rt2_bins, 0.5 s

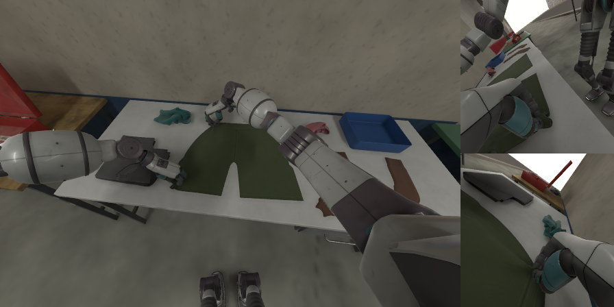R 861 18 821, 0 0 -100, 28 96 0, 0, tips 23 55 149, 29 75 154, 6 70 153. L 492 215 821, 1 -1 -100, 14 99 0, 0, tips 21 -51 152, 27 -70 154, 6 -67 155. Base. Head -6 54. Camera 156 -7 1484, 58 -6 -81, -10 -100 0

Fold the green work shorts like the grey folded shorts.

0 128 127 144 128 128 128 255 128 128 128 128 128 128 128 128 128 128 125 155 130 129 126 255 128 128 128 129 129 128 128 128 128 128 128 128 128 128
